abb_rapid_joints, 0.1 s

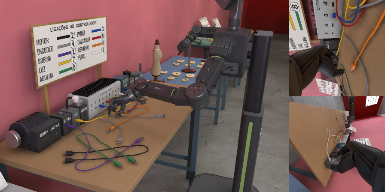R joints 118 95 -117 109 126 -57 -104, 450 -368 224, 58 5 -81, -9 100 0, 14, tips 12 21 104, 13 58 105, 6 36 62, -8 34 55, -18 33 50. L joints 4 58 -12 102 7 -59 10, 509 512 65, 9 70 -71, -99 11 -2, 17, tips 13 -19 104, 13 -60 105, 6 -37 63, -9 -34 55, -18 -32 50. Torso joints 760. Base. Camera -164 1731 652, 36 -87 -33, -92 -39 2
T_ROB_R: MoveAbsJ [117.7,94.7,-116.7,108.9,125.9,-57.3,-103.7], vmax, fine, tool0;
T_ROB_R: g_MoveTo 13.7;
T_ROB_R: Set_thumb [12.5,20.7,104.4];
T_ROB_R: Set_index [12.7,57.7,105.4];
T_ROB_R: Set_middle [5.7,36.3,61.7];
T_ROB_R: Set_ring [-8.3,33.6,55.5];
T_ROB_R: Set_little [-18.1,33.0,50.0];
T_ROB_L: MoveAbsJ [3.7,58.1,-12.1,101.8,7.0,-59.4,9.9], vmax, fine, tool0;
T_ROB_L: g_MoveTo 17.3;
T_ROB_L: Set_thumb [12.9,-18.5,104.2];
T_ROB_L: Set_index [12.8,-60.0,105.3];
T_ROB_L: Set_middle [5.6,-36.9,62.6];
T_ROB_L: Set_ring [-8.5,-34.2,55.0];
T_ROB_L: Set_little [-18.1,-32.4,49.9];
Set_torso [760.4];
Set_base [0.0,0.0,0.0];

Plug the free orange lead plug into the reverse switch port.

T_ROB_R: g_MoveTo 14.2;
T_ROB_R: Set_thumb [12.6,20.7,104.4];
T_ROB_R: Set_index [12.5,56.9,105.3];
T_ROB_R: Set_middle [5.7,36.4,61.9];
T_ROB_R: Set_ring [-8.3,33.5,55.5];
T_ROB_R: Set_little [-17.6,33.2,49.5];
T_ROB_L: MoveAbsJ [3.7,56.9,-12.2,99.6,5.1,-59.5,10.8], vmax, fine, tool0;
T_ROB_L: g_MoveTo 17.8;
T_ROB_L: Set_thumb [13.0,-17.7,104.2];
T_ROB_L: Set_index [12.7,-59.8,105.3];
T_ROB_L: Set_middle [5.5,-37.0,62.3];
T_ROB_L: Set_ring [-8.6,-34.1,54.9];
T_ROB_L: Set_little [-17.9,-32.3,49.8];
